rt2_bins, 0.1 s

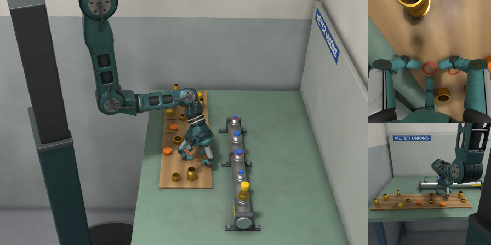R 362 -98 828, 0 0 -100, -27 96 0, 41, tips 0 -29 136, 25 14 136, -25 14 136. Base. Camera -158 -1288 1960, 29 75 -60, 93 -36 0

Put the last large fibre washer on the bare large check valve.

0 128 128 128 128 128 128 200 128 129 128 127 128 128 129 128 128 128 128 128
